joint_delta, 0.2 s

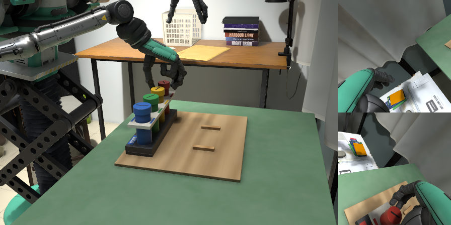R joints 56 59 -47 119 63 -67 20, 502 -160 112, -1 3 -100, 85 52 1, 43, tips 14 18 124, 24 75 125, 6 76 125, -10 42 58, -22 42 53. L joints 97 56 -70 123 65 -90 63, 495 153 241, 0 0 -100, -100 0 0, 96, tips 15 12 123, 21 -106 124, 4 -106 125, -13 -107 122, -28 -104 102. Torso joints 209. Camera 736 -928 378, -25 88 -40, 96 26 -3

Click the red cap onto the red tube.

R533515501522525482514515t500491500i500509500m500509500r500500502l501498504 L499500500500500500500500
